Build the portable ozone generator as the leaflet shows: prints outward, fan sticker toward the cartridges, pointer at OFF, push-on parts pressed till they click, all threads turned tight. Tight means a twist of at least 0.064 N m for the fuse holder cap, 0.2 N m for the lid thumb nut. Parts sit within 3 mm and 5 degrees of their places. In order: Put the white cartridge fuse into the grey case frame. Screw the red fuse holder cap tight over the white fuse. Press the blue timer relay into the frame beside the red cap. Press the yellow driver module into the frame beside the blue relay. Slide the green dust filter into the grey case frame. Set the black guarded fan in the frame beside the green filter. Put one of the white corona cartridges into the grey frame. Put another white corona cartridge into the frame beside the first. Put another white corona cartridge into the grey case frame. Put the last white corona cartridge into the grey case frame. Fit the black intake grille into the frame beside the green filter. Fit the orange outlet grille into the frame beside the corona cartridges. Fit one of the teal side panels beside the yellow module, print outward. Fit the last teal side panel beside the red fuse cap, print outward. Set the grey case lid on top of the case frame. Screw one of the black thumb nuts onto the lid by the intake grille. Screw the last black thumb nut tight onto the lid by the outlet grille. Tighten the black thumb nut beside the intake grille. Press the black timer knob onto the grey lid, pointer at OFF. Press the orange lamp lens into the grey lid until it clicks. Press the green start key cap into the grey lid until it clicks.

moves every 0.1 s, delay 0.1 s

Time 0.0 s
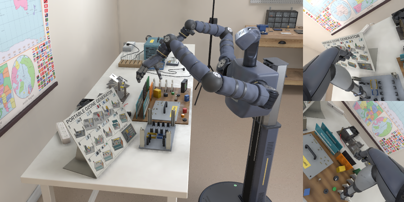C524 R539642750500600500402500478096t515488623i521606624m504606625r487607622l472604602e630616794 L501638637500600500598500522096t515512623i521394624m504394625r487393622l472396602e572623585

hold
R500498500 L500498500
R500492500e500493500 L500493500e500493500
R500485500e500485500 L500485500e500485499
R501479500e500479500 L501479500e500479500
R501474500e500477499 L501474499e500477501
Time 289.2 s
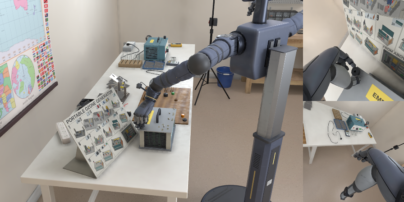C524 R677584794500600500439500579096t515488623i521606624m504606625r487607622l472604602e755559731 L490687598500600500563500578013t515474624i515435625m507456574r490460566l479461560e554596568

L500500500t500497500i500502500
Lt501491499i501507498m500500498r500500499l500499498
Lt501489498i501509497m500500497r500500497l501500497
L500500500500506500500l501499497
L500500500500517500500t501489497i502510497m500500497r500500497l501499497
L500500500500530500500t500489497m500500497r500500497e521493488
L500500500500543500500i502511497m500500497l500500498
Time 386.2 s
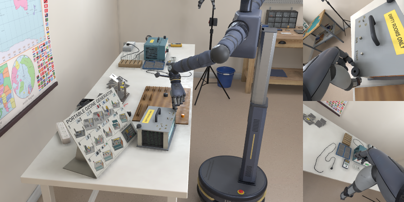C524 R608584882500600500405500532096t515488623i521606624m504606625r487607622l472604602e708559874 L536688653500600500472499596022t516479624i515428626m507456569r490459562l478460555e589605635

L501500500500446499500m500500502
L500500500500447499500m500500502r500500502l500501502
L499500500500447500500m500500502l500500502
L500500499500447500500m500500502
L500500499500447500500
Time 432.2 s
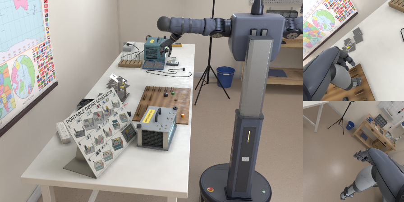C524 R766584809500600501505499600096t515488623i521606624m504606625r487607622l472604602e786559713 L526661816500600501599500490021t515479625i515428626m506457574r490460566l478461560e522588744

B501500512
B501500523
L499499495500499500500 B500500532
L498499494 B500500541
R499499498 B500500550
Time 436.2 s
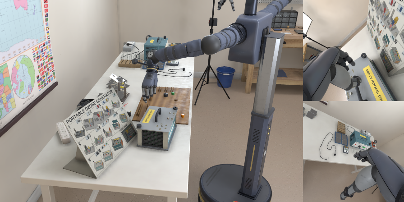C524 R641584862500600500417500555096t515488623i521606624m504606625r487607622l472604602e735560828 L496662622501600500519500598021t515479625i515428626m506457574r490460566l478461560e573589617

L479518454499483501500
L482522460500486500500
L489522475500490500500
L495519488499494500500
L498511497
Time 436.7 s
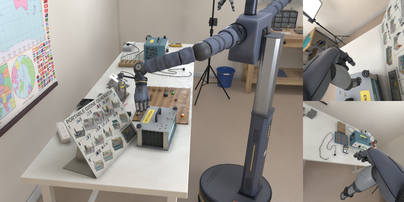C524 R641584861500600500417500555096t515488623i521606624m504606625r487607622l472604602e735560828 L487672602501600501493499600021t515479625i515428626m506457574r490460566l478461560e563598623

hold
hold
L501500500
hold
hold
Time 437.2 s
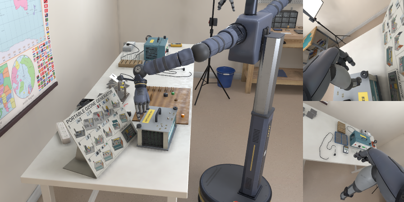C524 R641584862500600500417500555096t515488623i521606624m504606625r487607622l472604602e735560828 L487674602500600500492500600021t515479625i515428626m506457574r490460566l478461560e562600625

hold
L500500500
hold
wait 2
L500508500
L500516500
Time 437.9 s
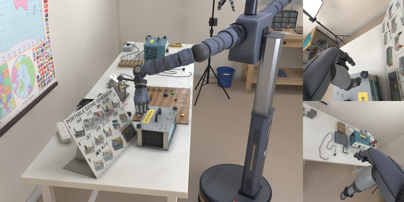C524 R641584862500600500417500555096t515488623i521606624m504606625r487607622l472604602e735560828 L487674602500600500492500600021t515479625i515428626m506457574r490460566l478461560e562600625

L500521501
L500521501
L500518500
L501514500
L500511500
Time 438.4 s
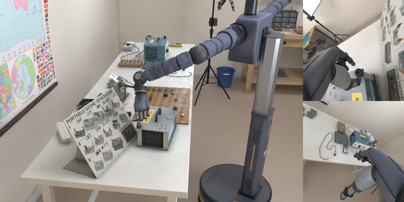C524 R641584862500600500417500555096t515488623i521606624m504606625r487607622l472604602e735560828 L487684602501600500492500600021t515479625i515428626m506457574r490460566l478461560e560604627

L500510500
L500507500
hold
hold
Lt500491500i500509500
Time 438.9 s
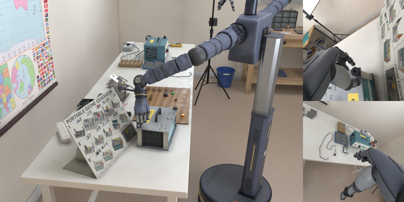C524 R641584862500600500417500555096t515488623i521606624m504606625r487607622l472604602e735559828 L487688602500600500492500600021t515478625i515428626m506457574r490460566l478461560e559606628

L501501500t500496499i500506499
Lt501486497i501513497m500500498r500500498l501499498
Lt502475492i503522492m500500497r500500497l501500497
Lt503469489i505528488m500500497r500500497l501500497
L500500500m500500497r500500497l501500497
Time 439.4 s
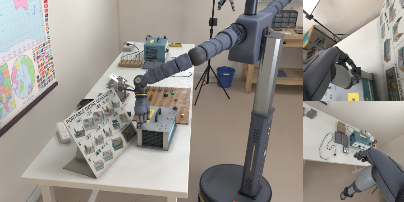C524 R641584862500600500417500555096t515488623i521606624m504606625r487607622l472604602e735560828 L488688602500600500493500600009t515471623i515437624m507457572r490460564l479461557e559606628

Li505526489m500500497r500500497
Lm500500497l501499498
Lm500500497r500500497l500500498
Lm500500497l500500498
L500500499500501500500
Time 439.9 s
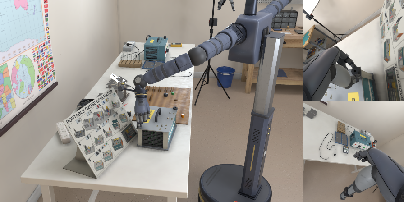C524 R641584862500600500417500555096t515488623i521606624m504606625r487607622l472604602e735560828 L488688602500600500492500600008t515470624i515437624m507457568r490460560l479460554e559606628

L500500499500509500500m500500497r500499498l500499498
L500500500500517500500
L500500500500514500500
Lm500499498r500499499l500499499
hold
